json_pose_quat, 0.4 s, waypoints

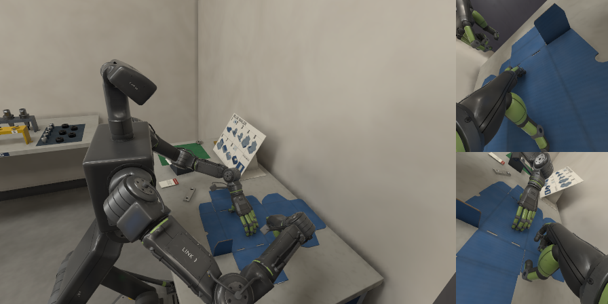R 492 -170 885, 0 12 -99, 12 99 12, 30, tips 16 16 107, 16 78 107, 6 44 74, -10 40 66, -21 39 60. L 436 15 796, 2 -2 -100, -17 99 -2, 96, tips 15 37 105, 21 -130 107, 4 -131 108, -13 -131 105, -30 -124 85. Base. Camera 96 -727 1569, 30 84 -45, 95 -31 5
{"right": {"position": [0.492, -0.170, 0.885], "rotation": [0.003, -0.062, -0.996, -0.060], "gripper": 0.030, "thumb": [0.016, 0.016, 0.107], "index": [0.016, 0.078, 0.107], "middle": [0.006, 0.044, 0.074], "ring": [-0.010, 0.040, 0.066], "little": [-0.021, 0.039, 0.060]}, "left": {"position": [0.436, 0.015, 0.796], "rotation": [0.009, -0.085, 0.996, -0.011], "gripper": 0.096, "thumb": [0.015, 0.037, 0.105], "index": [0.021, -0.130, 0.107], "middle": [0.004, -0.131, 0.108], "ring": [-0.013, -0.131, 0.105], "little": [-0.030, -0.124, 0.085]}, "base": [0.000, 0.000, 0.000]}

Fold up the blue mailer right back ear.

{"right": {"position": [0.543, -0.186, 0.834], "rotation": [0.005, -0.006, -0.998, -0.060], "gripper": 0.029, "thumb": [0.016, 0.016, 0.106], "ring": [-0.010, 0.039, 0.066], "little": [-0.020, 0.039, 0.060]}, "left": {"position": [0.433, 0.021, 0.780], "rotation": [-0.002, -0.086, 0.996, 0.016], "thumb": [0.016, 0.032, 0.109], "index": [0.021, -0.129, 0.108], "middle": [0.003, -0.112, 0.118], "little": [-0.030, -0.124, 0.084]}}
